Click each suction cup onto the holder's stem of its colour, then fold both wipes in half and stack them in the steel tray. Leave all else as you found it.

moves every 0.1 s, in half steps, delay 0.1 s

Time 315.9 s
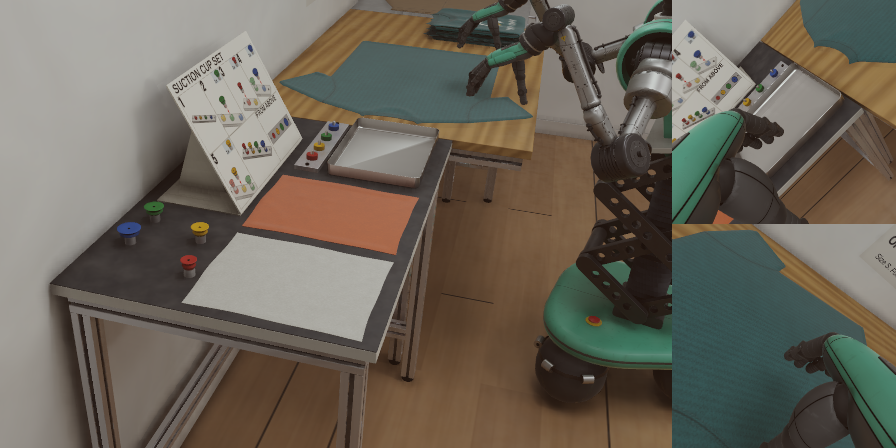C530 R614653778499600500412499548096t515488623i521606624m504606625r487607622l472604602e691665789 L604644654500600500588500453096t515512623i521394624m504394625r487393622l472396602e665664615

hold
B500502501
B500506502
B501512504
B501519506
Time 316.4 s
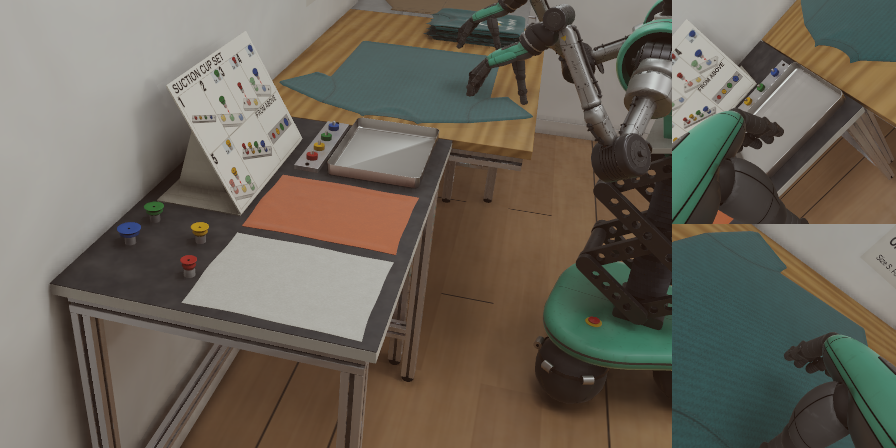C530 R613653776499600500412499547096t515488623i521606624m504606625r487607622l472604602e690665788 L603644653500600500588500453096t515512623i521394624m504394625r487393622l472396602e665664614

B501526508
B501532510
B502538512
B502543514
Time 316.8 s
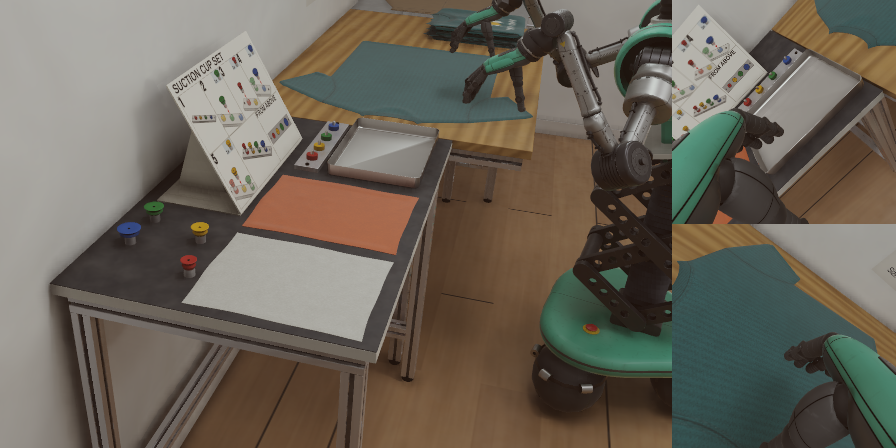C530 R606653763499600500411499545096t515488623i521606624m504606625r487607622l472604602e684665779 L599644640500600500589500455096t515512623i521394624m504394625r487393622l472396602e662664604

B502548516
B502553518
R501498498 L501500498 B503558519
B503561519
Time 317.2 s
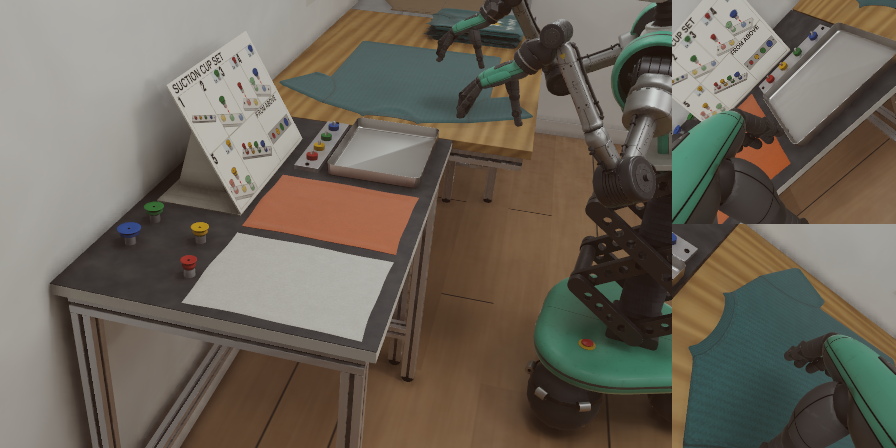C530 R594653740499600500409499541096t515488623i521606624m504606625r487607622l472604602e671665760 L592644616500600500591500459096t515512623i521394624m504394625r487393622l472396602e657664585

B502564520
B502566521
B502568522
B503569523
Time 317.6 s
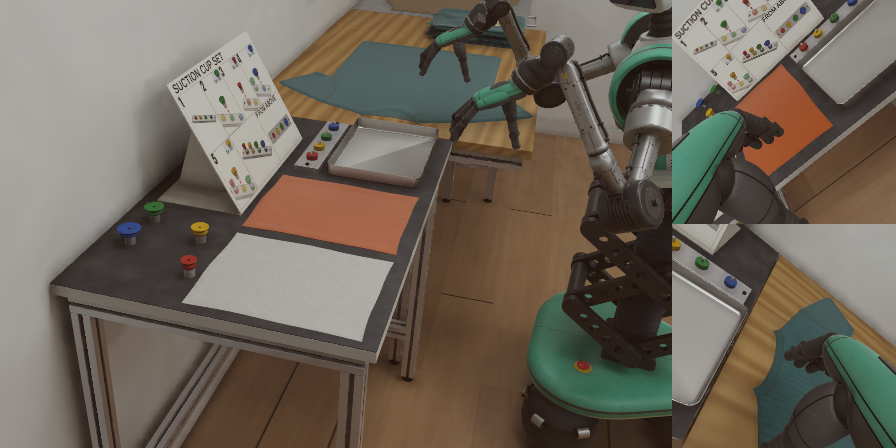C530 R579653709499600500407499536096t515488623i521606624m504606625r487607622l472604602e656665734 L585644585500600500594500465096t515512623i521394624m504394625r487393622l472396602e652664558

B502570523
B503569523
B502568522
B503567521
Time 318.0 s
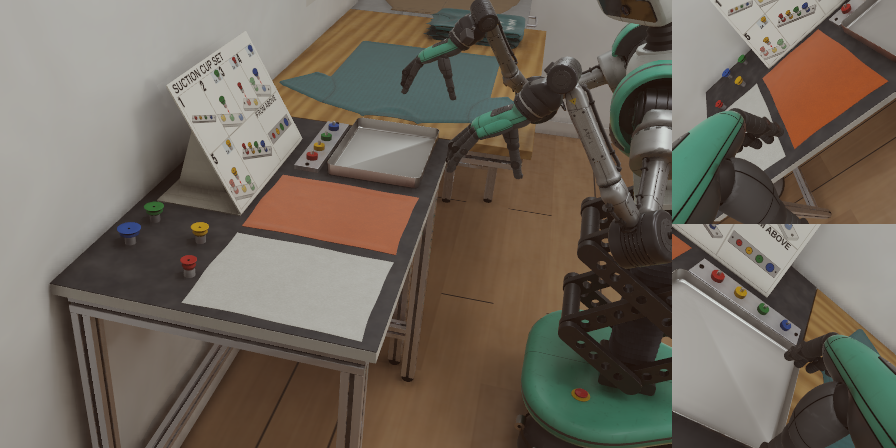C530 R565653675499600500405500530096t515488623i521606624m504606625r487607622l472604602e641665704 L579644551500600500596500471096t515512623i521394624m504394625r487393622l472396602e648664529

B502565520
B503562520
B502558519
B502554518
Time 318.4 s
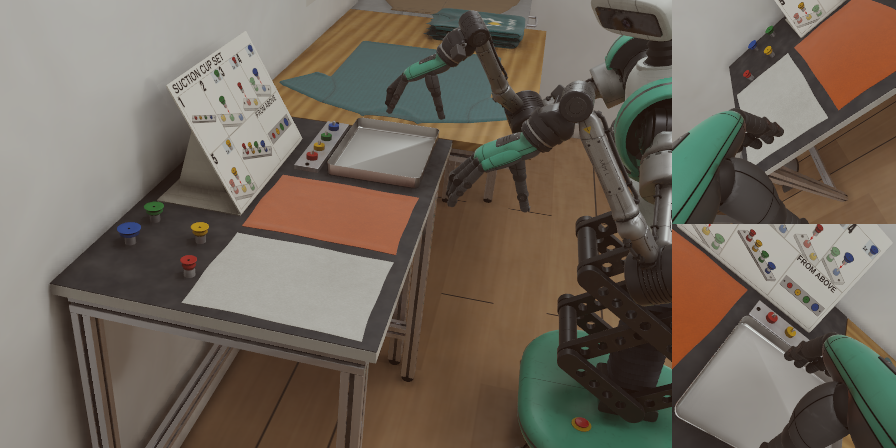C530 R555653642499600500403500524096t515488623i521606624m504606625r487607622l472604602e628665676 L576644520500600500597500476096t515512623i521394624m504394625r487393622l472396602e646664501

B502549516
B502545515
B502539513
B501534511
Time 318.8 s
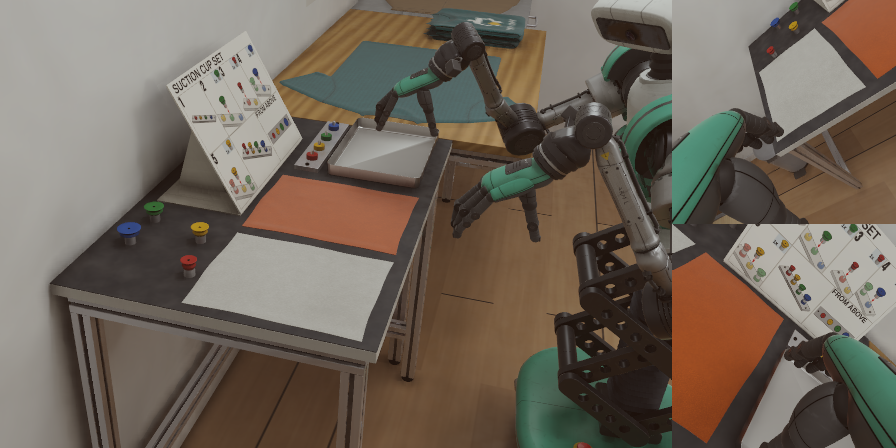C530 R548653617499600500402500520096t515488623i521606624m504606625r487607622l472604602e620665653 L575644496500600500598500480096t515512623i521394624m504394625r487393622l472396602e645664479

B501527509
B501521506
B501514504
B501508502
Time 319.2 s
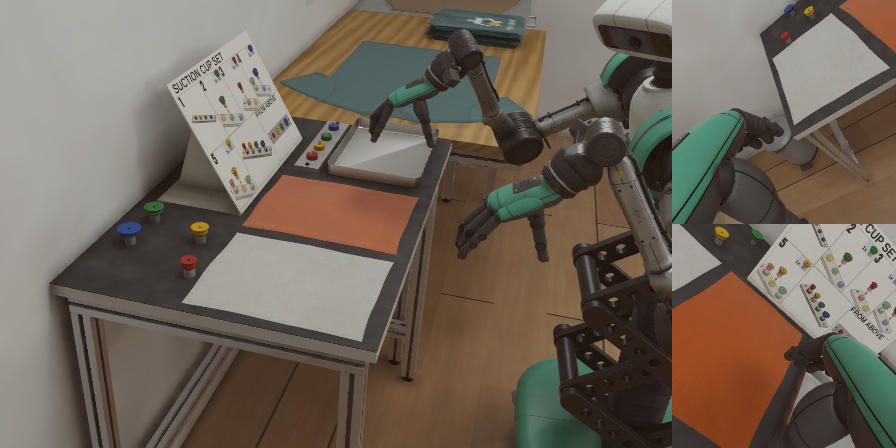C530 R545653604499600500402499518096t515488623i521606624m504606625r487607622l472604602e615665640 L574644483500600500598500483096t515512623i521394624m504394625r487393622l472396602e645664467

hold
hold
hold
hold
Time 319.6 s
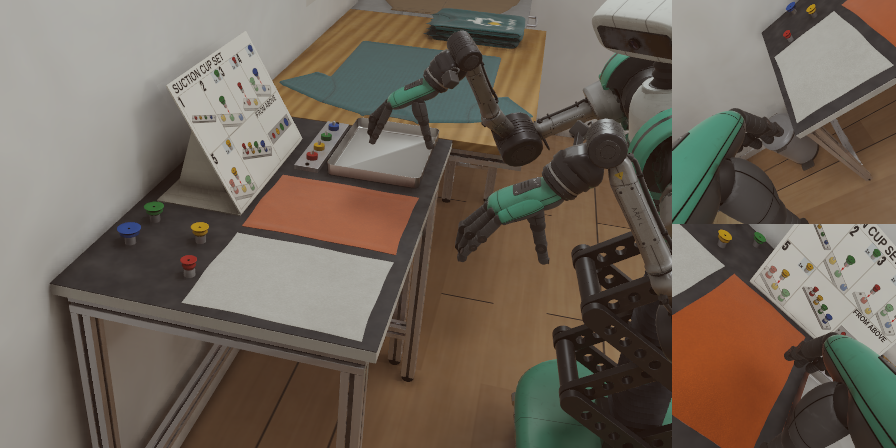C530 R545653603499600500402500518096t515488623i521606624m504606625r487607622l472604602e614665638 L574644482500600500599500483096t515512623i521394624m504394625r487393622l472396602e645664465

hold
L494500521t500497501i500503501m500503500r500503500l500502501e505486491
L486498548t500492501i500508501m500509500r500509500l500506503e509468482
L477498573t500488501i500511501m500512500r500512500l500508504e511446472
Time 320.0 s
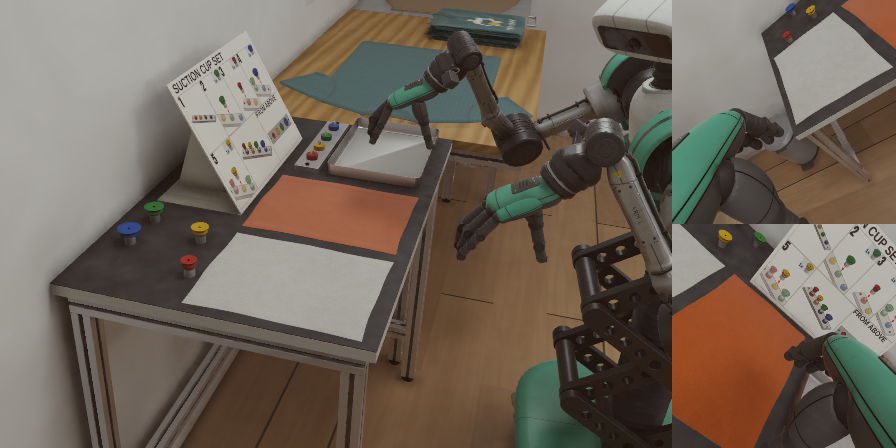C530 R545653603499600500402500518096t515488623i521606624m504606625r487607622l472604602e614665638 L573644485500600500599500483096t515510624i521396625m504396625r487395622l472397603e645663464

L471500588t500488500i500512500m500512500r500512500e500436472
L470502598t500489500i500511500m500512500r500512500l501505502
L468500601t500488500i500511500m500512500r500512500l501507503
L468496601502502501500t500495500i500501500m500501500r500506500l500509503
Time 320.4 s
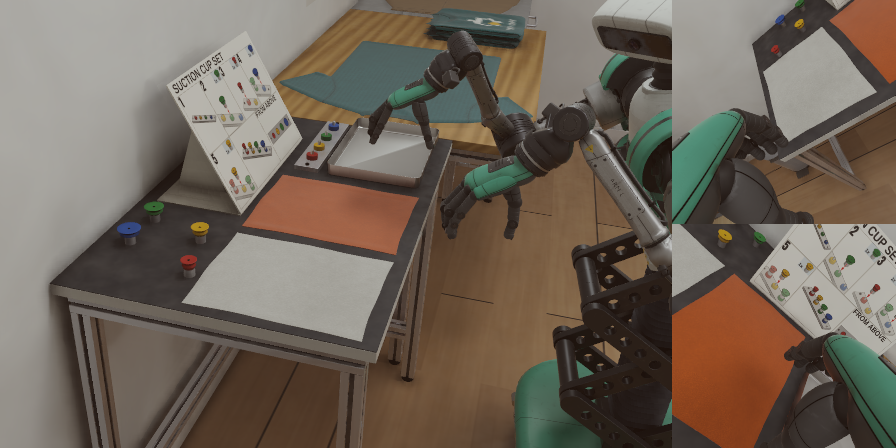C530 R545653603499600500402499518096t515488623i521606624m504606625r487607622l472604602e614665638 L568644502500600499599500483068t515495624i521412626m504412625r488412622l472406607e645650459

L467498599t501483499i500507500m500503500r500505500l500510502
L469498595t500497500i500504500m500504500r500503500l500506500
L471500589t500499500l500503499
L476498574i500501500m500503500l500501500
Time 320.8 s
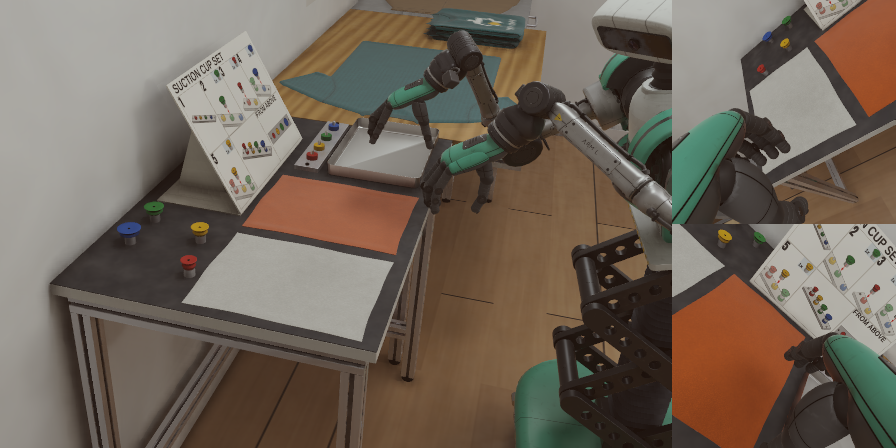C530 R545653603499600500402499518096t515488623i521606624m504606625r487607622l472604602e614665638 L561644521501600499598499482051t516484624i521419626m504418625r488418622l473417609e640627457

L483498556
L491498531504500501500
hold
hold
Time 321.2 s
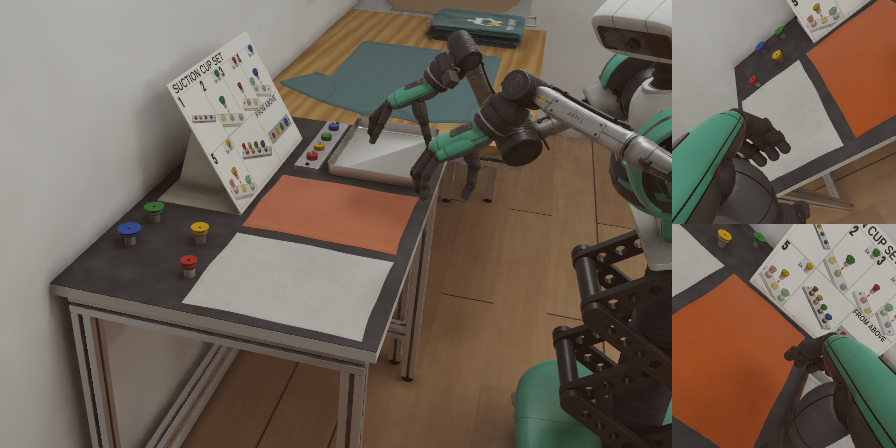C530 R545653603499600500402499518096t515488623i521606624m504606625r487607622l472604602e614665638 L558644531500600499598500482052t515486624i521420626m504419625r488419622l473417609e636607461

hold
hold
B501501500
B504503502
B508505504
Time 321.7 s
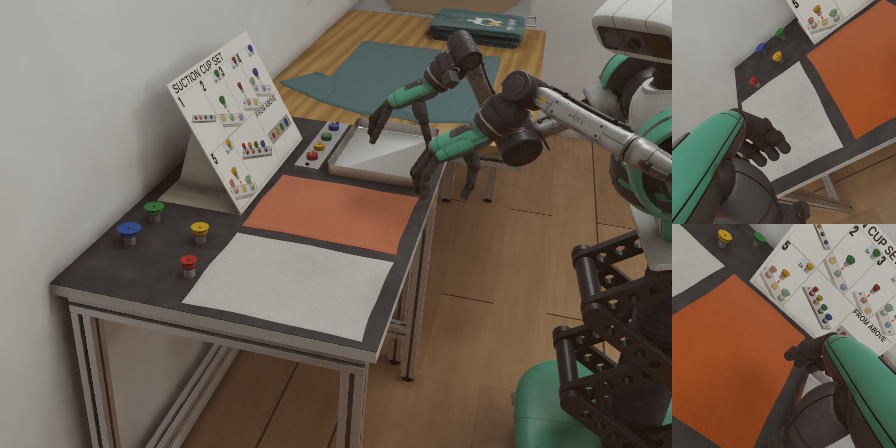C530 R545653603499600500402499518096t515488623i521606624m504606625r487607622l472604602e614665638 L558644531500600500598500482052t515486624i521420626m504419625r488419622l473417609e636608461

B513508506
B517511508
B521515510
B525517512
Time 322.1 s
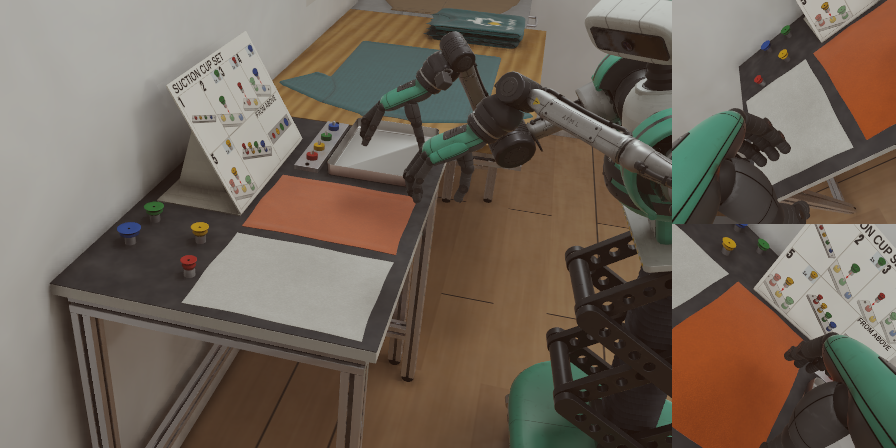C530 R540653599499600499401499516096t515488623i521606624m504606625r487607622l472604602e608665634 L554644527500600500599500483052t515486624i521420626m504419625r488419622l473417609e633608458

B529520513
B532522515
B535524516
B538525518
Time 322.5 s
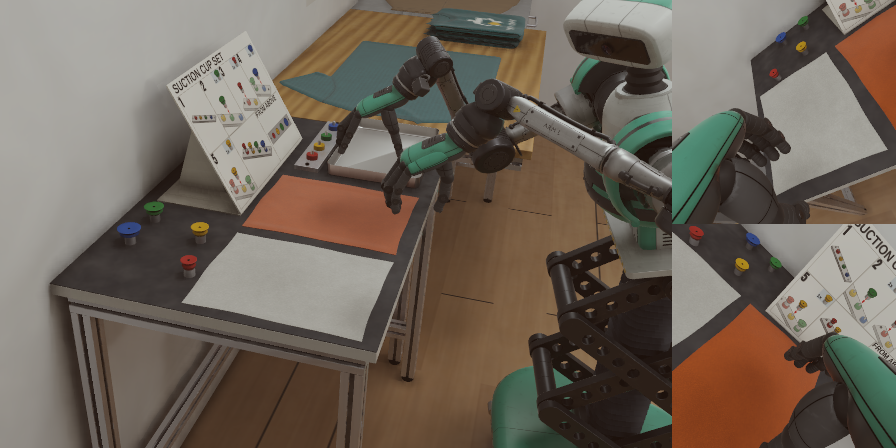C530 R527653588499600499401499513096t515488623i521606624m504606625r487607622l472604602e594665626 L544644517500600500599500487052t515486624i521420626m504419625r488419622l473417609e625608450

B540527518
B541528519
B542529520
B543530521
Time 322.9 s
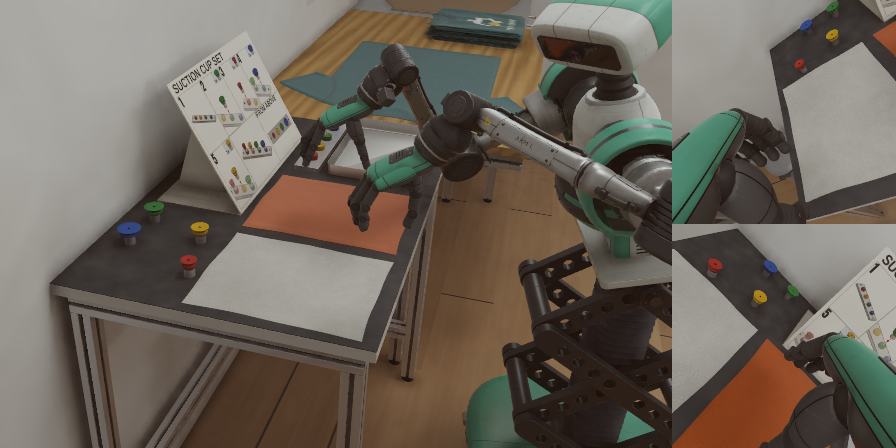C530 R509653572499600499400499508096t515488623i521606624m504606625r487607622l472604602e575665613 L529644502500600500600500492052t515486624i521420626m504419625r488419622l473417609e614608439

B543530520
B543530520
B542529520
B541528519
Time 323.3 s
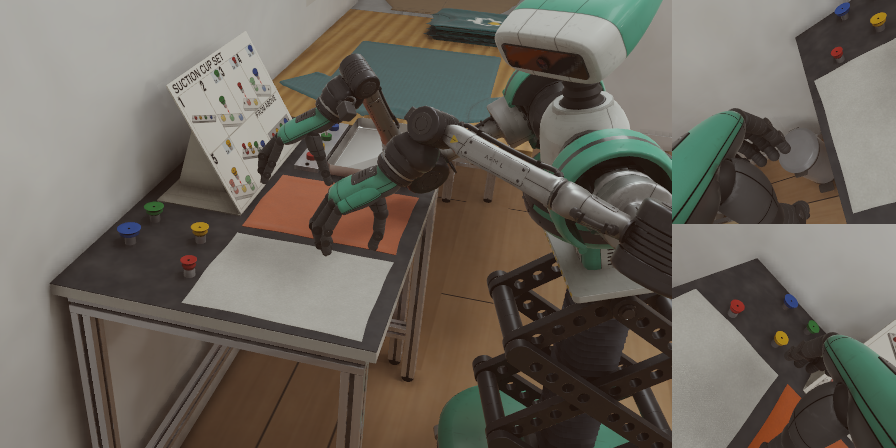C530 R491653552500600500400500502096t515488623i521606624m504606625r487607622l472604602e554665598 L515644484500600500600500498052t515486624i521420626m504419625r488419622l473417609e603608426

B539526518
B538525517
B535524516
B532522515
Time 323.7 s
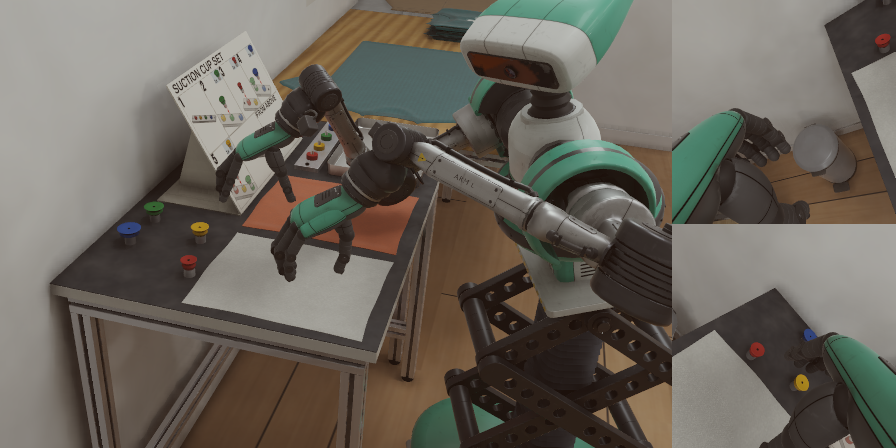C530 R475653534500600500400500497096t515488623i521606624m504606625r487607622l472604602e536665583 L503644467500600500600500503052t515486624i521420626m504419625r488419622l473417609e594608414

B528519513
B525517512
B520514510
B516511508
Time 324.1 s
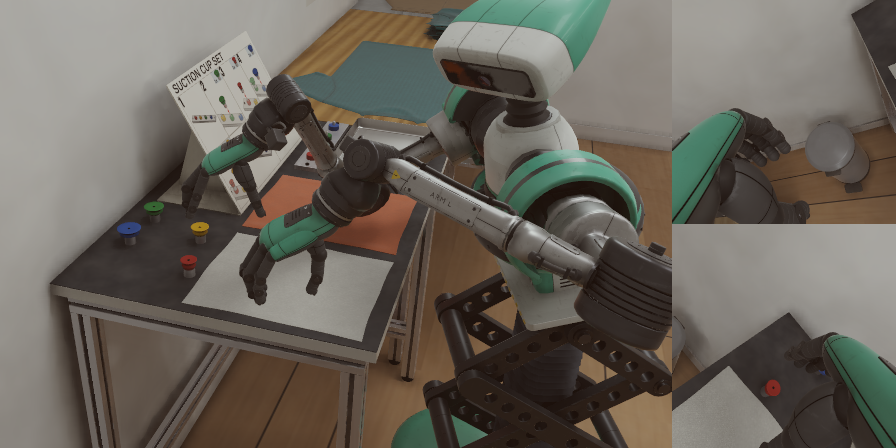C530 R464653520500600500400500493096t515488623i521606624m504606625r487607622l472604602e523665571 L494644454500600500600500507052t515486624i521420626m504419625r488419622l473417609e587608405

B512508505
B508505503
hold
hold
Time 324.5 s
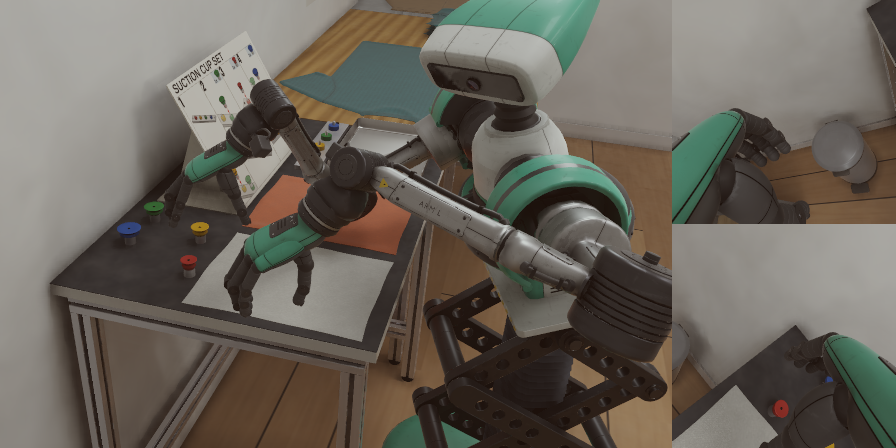C530 R459653514500600500400500491096t515488623i521606624m504606625r487607622l472604602e517665566 L490644448500600500600500508052t515486624i521420626m504419625r488419622l473417609e584608401

hold
hold
hold
hold
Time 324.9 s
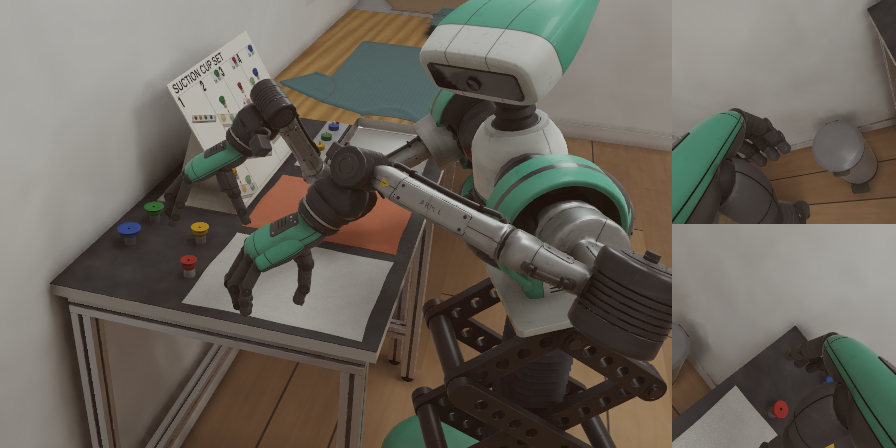C530 R459653514499600499400499491096t515488623i521606624m504606625r487607622l472604602e517665566 L491644448500600500600500508052t515486624i521420626m504419625r488419622l473417609e584608401

hold
hold
hold
Ri501500500r500489501l500498501
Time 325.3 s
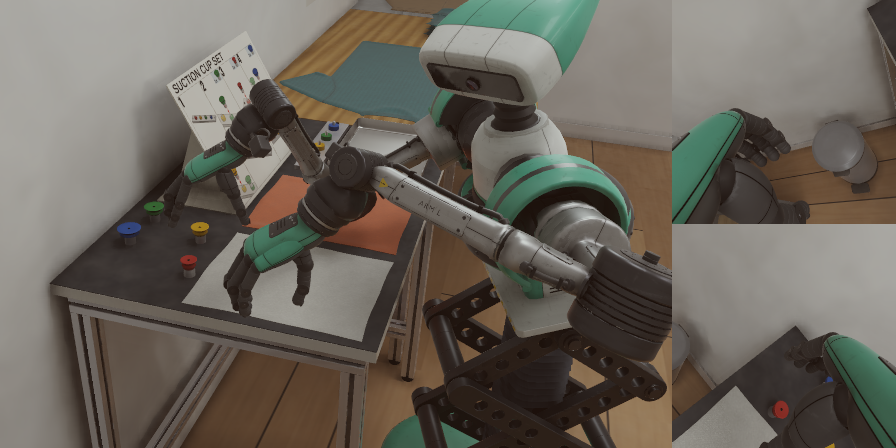C530 R459653514500600499400499491096t515488623i521606624m504606625r487607622l472604602e517665566 L491644448500600500600500508052t515486624i521420626m504419625r488419622l473417609e584608401

Ri502500500m501500500r500458494l502476507
Ri502500500m502500500r502437467l506446496
Rm502500500r503451448l507440468
Rr502479458l505464455
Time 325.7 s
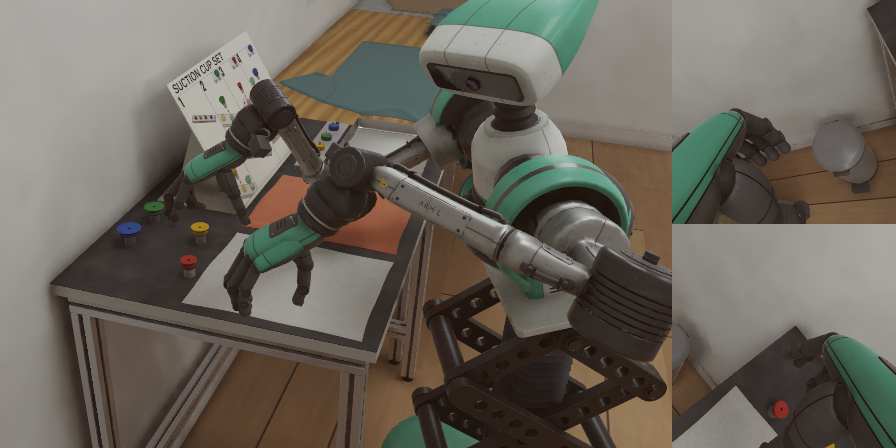C530 R459653514500600499400499491096t515488623i523605624m505606625r489549601l476560605e517665566 L491644448500600500600500508052t515486624i521420626m504419625r488419622l473417609e584608401

Rl501490466
hold
Ri500498501r500501495l500501494
R493502514500504500500t500506501i500491501m500494500e494498517
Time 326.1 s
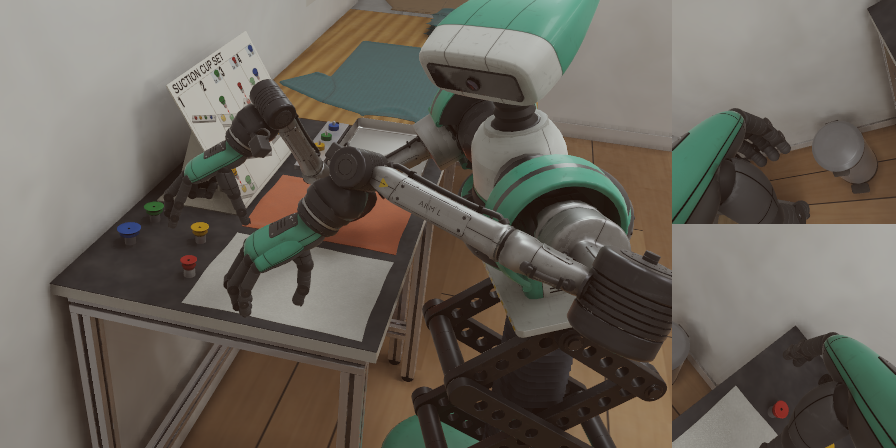C530 R459653514500600499400499491096t515488623i523605624m506606625r490539570l478538562e517665566 L491644448500600500600500508052t515486624i521420626m504419625r488419622l473417609e584608401

R478508535499510502500t500511501i500486501m500488500e488492544
R462512563501516503500t500512501i501488500m500488500e482486572
R450516582501522503500t500513500i501490500m500488500e482480589
R444520592499526502500t500512500i500489500m500488500e485478592
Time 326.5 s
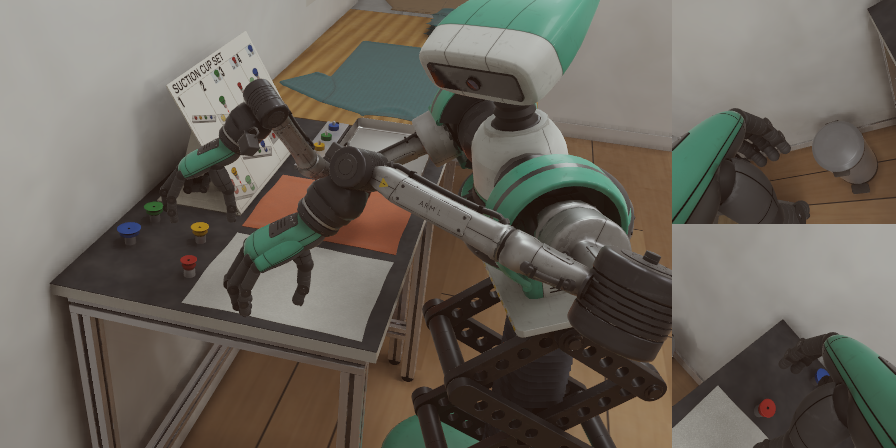C530 R454654522498600500400498499078t515500624i524590626m506594625r490540566l478539560e515664573 L491644448500600500600500508052t515486624i521420626m504419625r488419622l473417609e584608401

R441520595499526504500t500513500i500489500m500488500e495486577
R441518595499526504500t500503500i500500499m500499500e502496558
R443520596500526504500t500513499i500496499m500495499r500500498l500500499
R443520594500526504500t500501500i500498500m500497500r501500500l501500500
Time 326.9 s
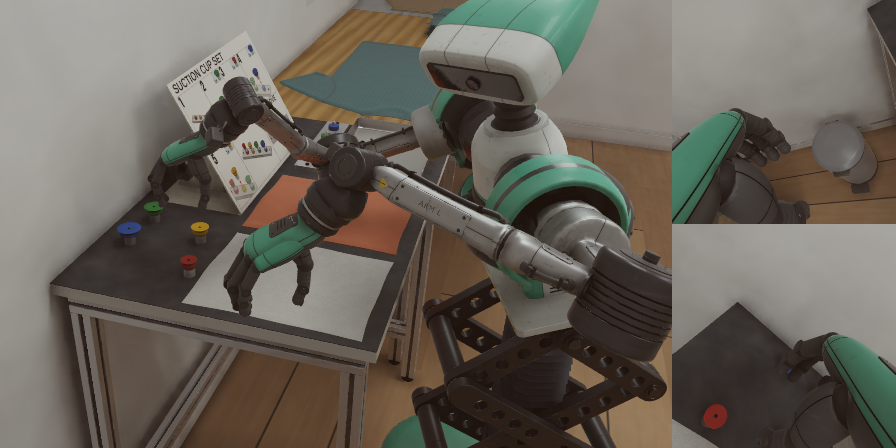C530 R442658541496600500402496517057t515511624i524582625m506584625r490540566l478539560e513661589 L491644448500600500600500508052t515486624i521420626m504419625r488419622l473417609e584608401

R442520593500526504500t500502500m500495500r500500501
R442520593500526504500t501509499i499495500m500495499r499500500l501500500
R443522594500526504500t501522496i499489499m500491498r500500497l500500498
R444526592500526504500t500498500i500501500m500500501r500500501l499500500
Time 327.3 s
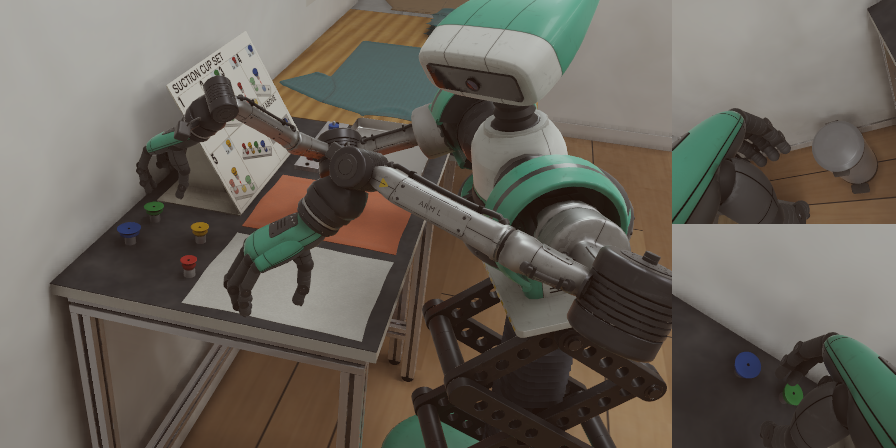C530 R430663560494600501406494535041t516521624i523576625m506577624r490540566l479539559e514661595 L491644448500600500600500508052t515486624i521420626m504419625r488419622l473417609e584608401

R446534587500526504500m500503501r500500501l500500501
R458540567500520504500
R476546542501512503500
R491536518
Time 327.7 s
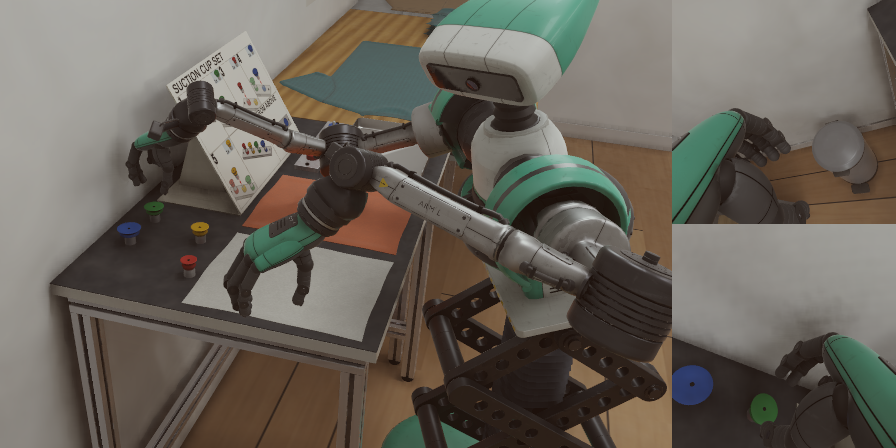C530 R421670576492600501413492549047t515517624i524578625m506578625r490540566l479539560e515660598 L491644448500600500600500508052t515486624i521420626m504419625r488419622l473417609e584608401

R499518504
R501502498
hold
hold
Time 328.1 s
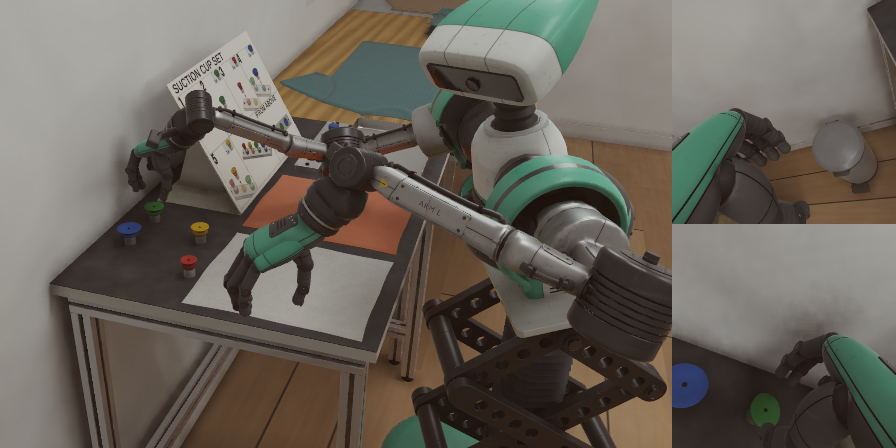C530 R420673577492600502414492550048t515516624i524578625m506578625r490540566l479539560e516662599 L491644448500600500600500508052t515486624i521420626m504419625r488419622l473417609e584608401

R502518501498500493500t500498500i500502500m500502500
R501538503497500486500
R501548503497500486500t500498500
R501542503
